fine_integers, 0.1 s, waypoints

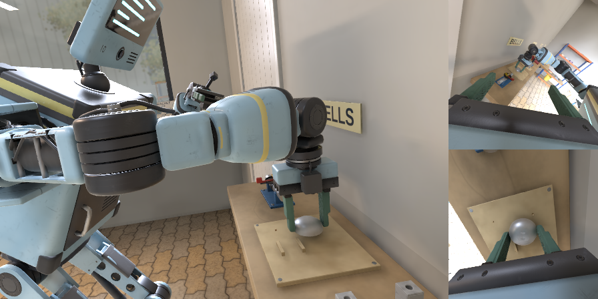R 622 -184 36, 1 0 -100, 98 20 1, 55. L 403 255 267, 51 -84 -19, -76 -55 35, 110. Base. Camera 558 -683 315, -16 96 -23, 98 13 -13
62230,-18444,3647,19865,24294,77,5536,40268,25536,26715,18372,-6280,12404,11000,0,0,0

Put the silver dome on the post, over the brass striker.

62153,-18481,5521,18523,25347,49,4765,40231,25558,26745,18368,-6282,12411,11000,-44,-31,0
